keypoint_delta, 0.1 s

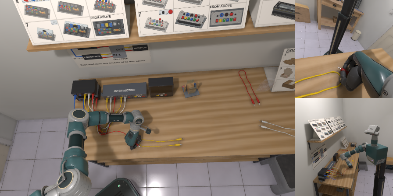R -189 1266 256, 18 97 -16, -65 0 -76, 0, tips 18 34 107, 19 55 109, 7 43 68, -10 40 60, -21 40 54. Base. Camera 1276, -9 91 42, 100 10 0

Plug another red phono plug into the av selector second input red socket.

R485502510500500501500500501t501510494i503489493m500500497r500501497l500501498 B500500500
